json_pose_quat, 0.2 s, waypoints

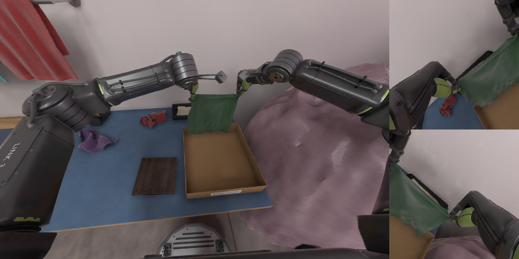R 602 -225 1044, 26 2 -97, 95 20 26, 0, tips 12 41 125, 17 50 125, 6 45 63, -10 43 56, -22 42 51. L 591 -21 1044, 25 1 -97, -96 12 -25, 0, tips 18 -39 125, 17 -51 126, 6 -45 63, -10 -43 56, -22 -42 51. Base. Head -3 46. Camera 104 -6 1343, 69 -3 -72, -5 -100 0
{"right": {"position": [0.602, -0.225, 1.044], "rotation": [0.094, 0.627, 0.768, 0.090], "gripper": 0.000, "thumb": [0.012, 0.041, 0.125], "index": [0.017, 0.050, 0.125], "middle": [0.006, 0.045, 0.063], "ring": [-0.010, 0.043, 0.056], "little": [-0.022, 0.042, 0.051]}, "left": {"position": [0.591, -0.021, 1.044], "rotation": [0.101, -0.658, 0.742, -0.079], "gripper": 0.000, "thumb": [0.018, -0.039, 0.125], "index": [0.017, -0.051, 0.126], "middle": [0.006, -0.045, 0.063], "ring": [-0.010, -0.043, 0.056], "little": [-0.022, -0.042, 0.051]}, "base": [0.000, 0.000, 0.000], "head": [-0.051, 0.805]}

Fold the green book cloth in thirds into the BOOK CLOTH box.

{"right": {"position": [0.601, -0.225, 1.044], "thumb": [0.017, 0.063, 0.116], "index": [0.021, 0.029, 0.116], "little": [-0.021, 0.042, 0.051]}, "left": {"position": [0.590, -0.021, 1.043], "thumb": [0.017, -0.063, 0.115], "index": [0.021, -0.030, 0.116], "ring": [-0.010, -0.044, 0.056]}}
